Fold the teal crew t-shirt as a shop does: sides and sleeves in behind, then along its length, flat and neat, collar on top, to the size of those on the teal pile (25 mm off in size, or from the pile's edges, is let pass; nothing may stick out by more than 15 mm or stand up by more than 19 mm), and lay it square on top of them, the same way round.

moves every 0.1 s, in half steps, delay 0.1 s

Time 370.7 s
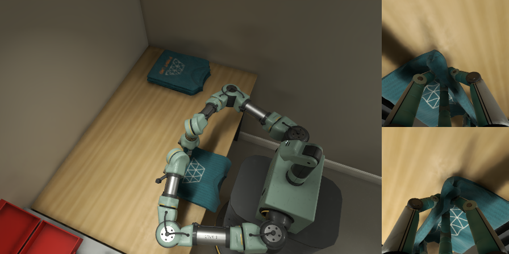C558 R488806409484598507590517461006t500486647i507505648m491506648e544759457 L471806370484598507410482539004t500512648i504492646m494493646e474764298

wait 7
R500500500499500498500 L500500500499500498500
R498502501499500496500 L497502500499500496500
R494504502497500493500 L494504502497500493500
R493506503495500491500 L491506502497500490500
R489508506495500491500 L490508503496500488500
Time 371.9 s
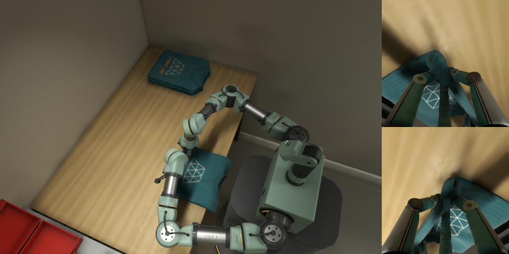C558 R487807409487599506591514460006t500486647i507505648m491506648e543759456 L470807371487599506409486539004t500512648i504492646m494493646e474765299

R489510506496500488500 L490510503496500488500
R489510506496500488500 L488510504496500488500
R487512506494500487500 L488512504494500487500
R487512506493500485500 L485512504493500485500
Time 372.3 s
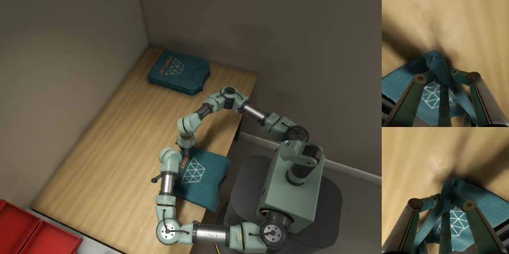C558 R485809410494600503591507460006t500486647i507505648m491506648e542760455 L468809371494600503409493540004t500512648i504492646m494493646e474766301

R485514507493500485500 L485514504493500485500
R485514507493500485500 L484514505493500485500
R485514507493500485500 L484514505493500485500
R484514508495500484500 L482514507493500485500
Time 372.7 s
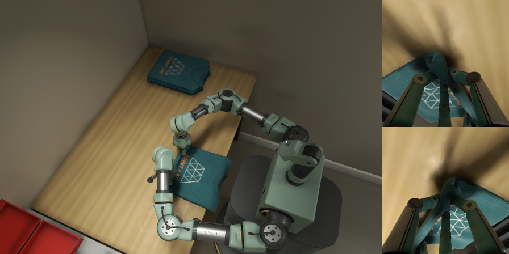C558 R483812412503600498592497460006t500486647i507505648m491506648e539762452 L466812372504600499408504540004t500512648i504492646m494493646e475766304

R484514508495500484500 L485514507493500485500
R484514508495500484500 L484514505493500485500
R485514507493500485500 L485514507493500485500
R485514507494500487500 L484512505493500485500
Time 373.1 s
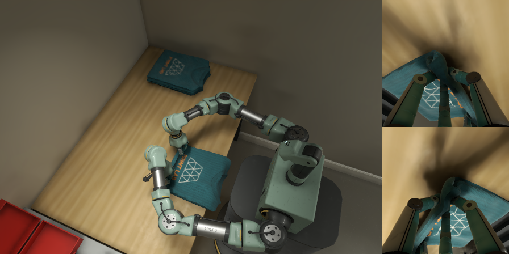C558 R480815413513599494591486460006t500486647i506505648m491506648e536763448 L463815374513599495409514540004t500512648i504492646m494493646e475767309

R487512506494500487500 L487512506494500487500
R488512507494500487500 L487510506494500487500
R488510504496500488500 L488510504494500489500
R489510506496500488500 L490510503494500489500
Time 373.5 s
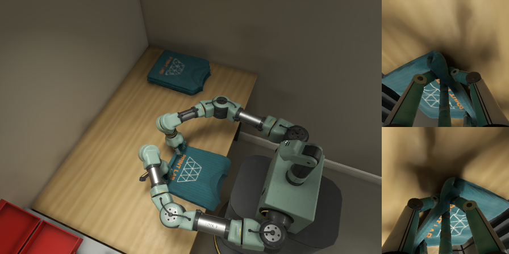C558 R477817414521597491589477461006t500486647i506505648m491506648e532764443 L460817375522597491411524539004t500512648i504492646m494493646e477767315

R491508505495500491500 L490508503495500491500
R494508505497500493500 L491506502497500493500
R494506502498500494500 L494506502498500494500
R497504503499500496500
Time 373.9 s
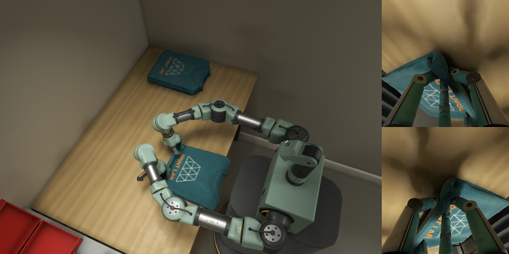C558 R476819415527596488588470462006t500486647i506506648m491506648e529764438 L458819376527595488412530538005t500512648i504492646m494493646e479767322

hold
hold
L502498499500500500500
hold
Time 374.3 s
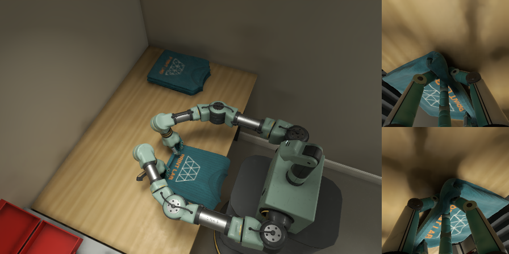C558 R475819415529595487587469462006t500486648i506506648m491507648e528764435 L458819376528595488413531538005t500512648i504492646m494493646e479767323

hold
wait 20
R503498500500500500500
hold
hold
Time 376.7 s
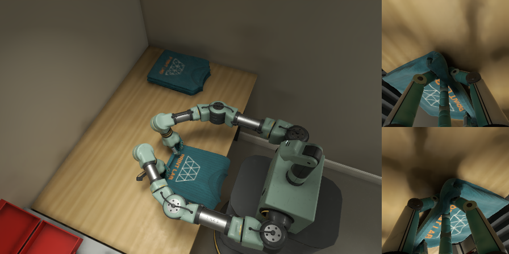C558 R475819415529595487587468462006t500486647i506506648m491507648e528764435 L458819376529595488413531538005t500512648i504492646m494493646e479767324

hold
Ri482488487 L500498497t500483491i486512489
R500500500501500502500t500510494i489492491m511492491 L499498498t500490494i493508493m506507494
R498500501t500496498i505501497m496501497 Lt500505497i508499498m493499499
R498498501t500486499i518508499m485507499 L498496501t500516499i519493501m482493501
R498496501t500485500i520509500m483508500 Lt500517499i522491502m480492502
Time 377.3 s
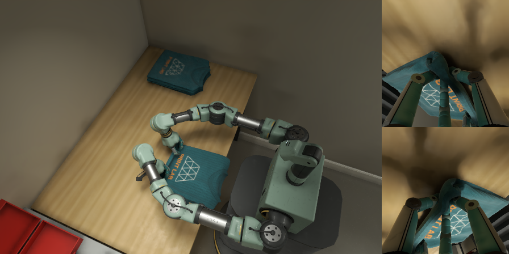C558 R475820415529595488587469462012t500482646i508507645m489508646e528764435 L457820376529595488413531538010t500516647i507492644m491492644e479767324

R500494500t500487500i520510501m484508500 L500494500t500515500i521492502m482492502
R500492500t500495500i509505501m493504500 L500494500t500505500i510497501m493496501
R500492500t500499500i502501500m498501500 L499494498i503500500m499499500
R497492500t500502500m501499500 L497494500i498501500m502501500
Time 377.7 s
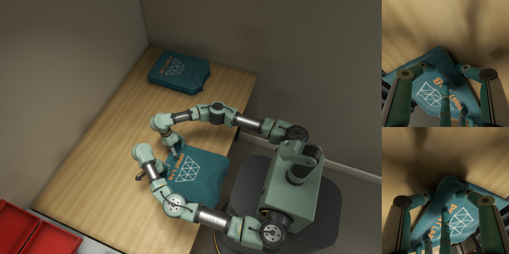C558 R474819416529595488587469462047t500468647i528516646m473515646e527764434 L457819376528595488413531538048t500532647i528484647m472484647e480767324

R497494500t500507498i492495498m508495498 L497494500t500493498i491505497m509505497
R497494500t500512496i486492495m514492495 L498494501t500488496i485509494m515509494
Rt500511497i486492495m514492495 L500494500i488508496
R500494500t500505499i493496498m506496498 L500494500t500496499i495503499m505503499
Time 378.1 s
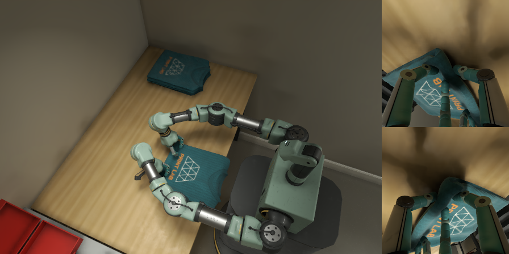C558 R473819416529595488587469462026t500477644i518510643m483510643e527764433 L456819377529595488413531538025t500523644i517490643m483490643e480766326

R501494502501500502500t500501501i500500501m500500501 Lt500500501i501500502m499499502
Rt500499501i503501502m498501502 L499494498t500502502i503498502m497498503
R500494500t500499501i503502502m497502502 Li503498502m497498502
R498492501500500503500t500499501i503501502 L497490500500500503500
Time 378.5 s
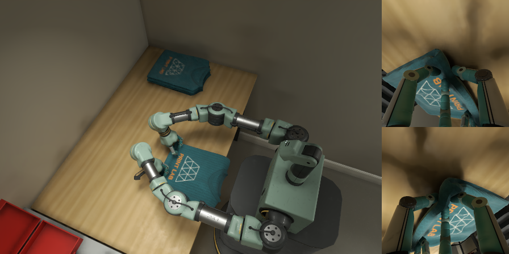C558 R473818416528595488587469462022t500479645i516509644m485509644e526763433 L455818377529595488413531538024t500523645i516490644m484491644e480766327

R494488502501500504500t500499501i503501502m498502502 L496486501501500504500i502499501m498499501
R493484503502500506500m498501501 L494482502502500506500t500501501i502499501m498499501
R493480503502500506500 L493478503502500506500
R493476503503500507500 L493476503503500507500
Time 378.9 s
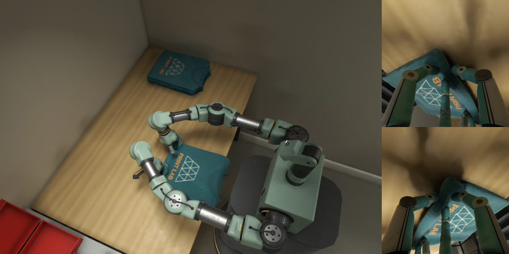C558 R471817417526596489588471462027t500478646i519511646m482511646e526763432 L454817377526596488412529538028t500524646i518489645m482489645e481765327

R493472503505500509500i501500500 L493472503505500509500i501500501
R497468503504500512500 L496470501506500511500t500506500i507496501m492496501
R500466500507500515500t500492501i507504501m492504501 L500466500507500515500
R503464500507500518500 L503462497507500518500
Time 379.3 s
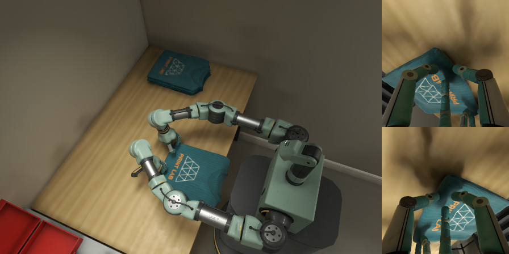C558 R469812418521597491589477461028t500477646i520511646m481511646e527760433 L452813378521597491411523539036t500527646i522487646m478487646e480763326

R503460497508500519500 L503460497509500521500
R504458499509500521500 L505458496509500521500
R504458499510500522500i501501500m499501500 L503458497510500522500
R506458498510500522500 L505458496510500522500
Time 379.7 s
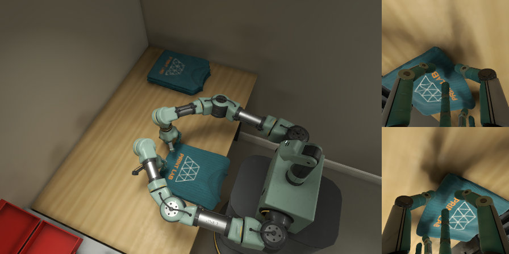C558 R469806418509599496591490460043t500470647i526515647m474515647e530757440 L452806378509599495409510540044t500530646i526485647m474485647e477760319

R506458498509500524500 L506458498510498522500
R507460497509500524500 L507460497512500524500
R507460497510500525500 L507460497512500524500
R510462497510500525500 L512462496510500525500
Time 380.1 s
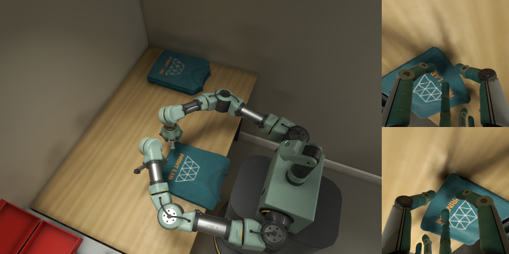C558 R469800418495600502592505460044t500470647i526515647m474515647e534755445 L452800378495600502408495540044t500530646i526485647m474485647e476758313

R511464494512500524500 L512464496510500525500
R513468494510500522500 L513466494509500524500
R515468493510500522500 L513468494509500521500
R515470493508500519500 L513470494509500518500
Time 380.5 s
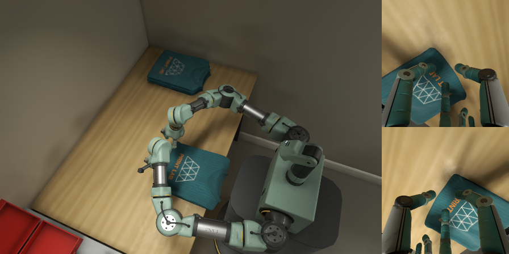C558 R470794417481598508590521461044t500470647i526515647m474515647e538752450 L453794378481598508410479539044t500530646i526485647m474485647e475756307

R513474494507500518500 L515474493508500516500
R512478496507500515500 L513478494507500515500
R510482497506500513500 L511482494506500513500
R507486497
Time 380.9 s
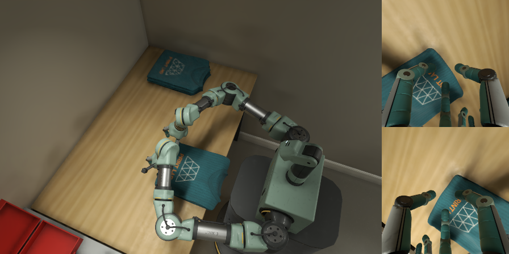C558 R472790417471595513587532462044t500470647i526515647m474515647e541751453 L455790377471595512413468538044t500530646i526485647m474485647e474755303

hold
hold
L502496499
hold
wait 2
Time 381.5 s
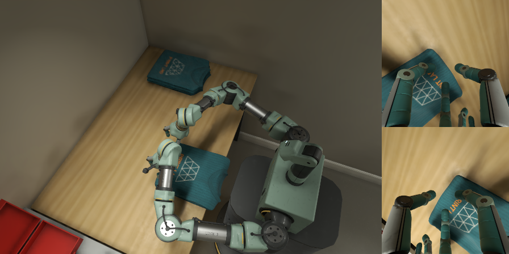C558 R472789416468594514586534463044t500470647i526515647m474515647e542750454 L455789377469594514414466537044t500530646i526485647m474485647e474754302

B498501500
B490503500
B479507500
B468510500
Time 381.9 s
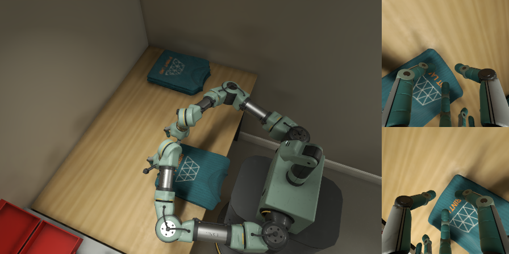C558 R473790415469594513586534463044t500470647i526515647m474515647e543750453 L456790376469594513414467538044t500530646i526485647m474485647e475754301

R511490491 B458513499
B449516499
B443519499
B438520499
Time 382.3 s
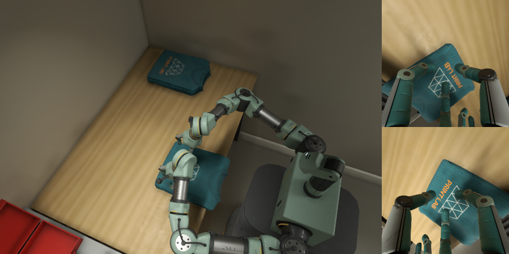C558 R489789402468594514586534463044t500470647i526515647m474515647e556750442 L472789363469594513414466538044t500530646i526485647m474485647e488754289

B435521499
B434521500
B436521500
B439519499
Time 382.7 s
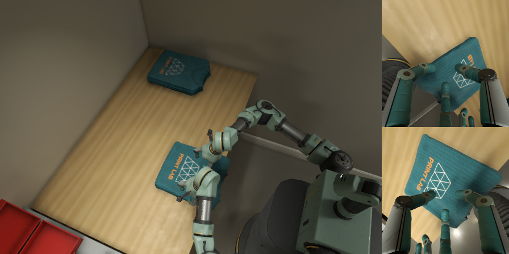C558 R510789383468594514586534462044t500470647i526515647m474515647e577750424 L493789344469594514414466538044t500530646i526485647m474485647e509754271

B444518499
B451516499
B460513500
B470509500
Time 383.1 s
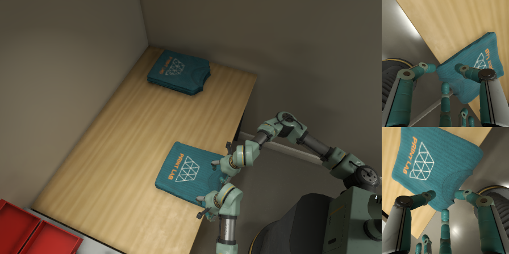C558 R528788368468594514586535462044t500470647i526515647m474515647e596750407 L511789329469594514414466538044t500530646i526485647m474485647e527755255

B481506500
L501500504
hold
hold
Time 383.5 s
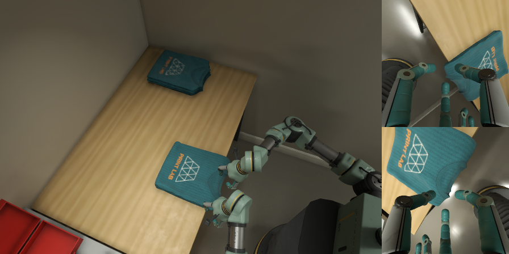C558 R534789363468594514586535462044t500470647i526515647m474515647e603751401 L516789324469594514414466538044t500530646i526485647m474485647e534755249

R507498502503500503500t500492500i507504500m493504500 L506498501503500503500t500509500i508496500m493495500 B500500500
R514494499503502507500t500484500i514508500m486508500 L513494497505502506500t500517500i515492500m485491500
R517496499505502509500t500480500i518510500m482510500 L516496497505502509500t500520500i518490500m482490500
R515500503505502509500 L516500500505502509500t500514500
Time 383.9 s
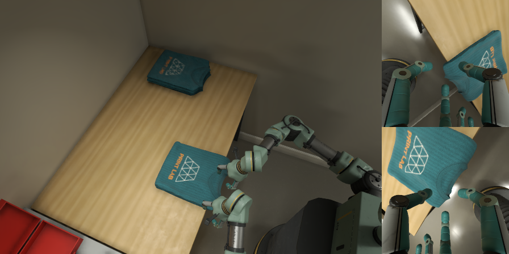C558 R534789364467593515585537462065t500458647i535520647m465520647e603750402 L516789325467593515415464538066t500542646i535480647m465479647e534755249

R514506504506502508500 L514504504506502511500m493496500
R515506506506504511500m497502500 L515506506506502511500
R518506506507504512500 L517504505507504512500
R519506508509504514500 L518504503509504514500
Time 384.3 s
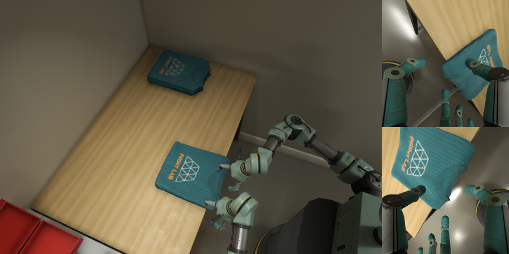C558 R536790365462590519582543462087t500448647i545526647m455526647e605751403 L518790325462591519418458538088t500552646i545474647m455474647e534757248

R521506506509504514500 L519506505509504514500
R518508506510504515500 L519508505510504515500
R519508508510504515500 L521510506510504515500
R519510508511504517500 L521510506510504515500
